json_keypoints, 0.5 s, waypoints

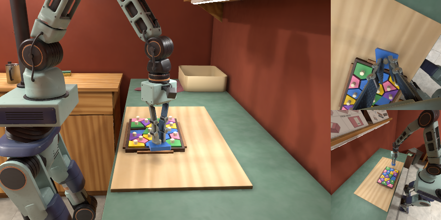R 421 -159 95, 1 0 -100, -78 -62 -1, 14. Base. Camera 386 -1007 477, 6 94 -32, 100 -6 2
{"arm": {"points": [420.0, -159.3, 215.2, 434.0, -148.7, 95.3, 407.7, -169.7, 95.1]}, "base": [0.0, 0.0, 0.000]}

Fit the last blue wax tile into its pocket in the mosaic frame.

{"arm": {"points": [380.0, -48.3, 232.6, 384.2, -34.0, 112.7, 376.4, -62.0, 112.6]}}
